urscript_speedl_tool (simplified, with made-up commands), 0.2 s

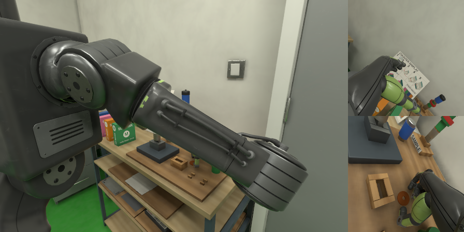R 81 396 628, 1 100 -1, -2 1 100, 29, tips 16 16 107, 16 78 108, 6 43 74, -10 40 66, -21 39 60. L -445 -7 844, 95 25 18, 17 3 -98, 96, tips 15 12 123, 21 -106 124, 4 -106 125, -13 -107 122, -28 -104 102. Base. Camera 1213, 0 29 96, 100 1 0

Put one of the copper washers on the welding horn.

right: speedl(in_tool([0.002, 0.003, 0.040, 0.00, 0.00, 0.00]), a=5)
right: rq_move(177)
right: set_thumb([0.000, 0.000, 0.000])
right: set_index([0.000, 0.000, 0.000])
right: set_middle([0.000, 0.000, 0.000])
right: set_ring([0.000, 0.000, 0.000])
right: set_little([0.000, 0.000, 0.000])
left: speedl(in_tool([0.000, 0.000, 0.000, 0.00, 0.00, 0.00]), a=5)
left: rq_move(0)
left: set_thumb([0.000, 0.000, 0.000])
left: set_index([0.000, 0.000, 0.000])
left: set_middle([0.000, 0.000, 0.000])
left: set_ring([0.000, 0.000, 0.000])
left: set_little([0.000, 0.000, 0.000])
set_base([0.000, 0.000, 0.00])
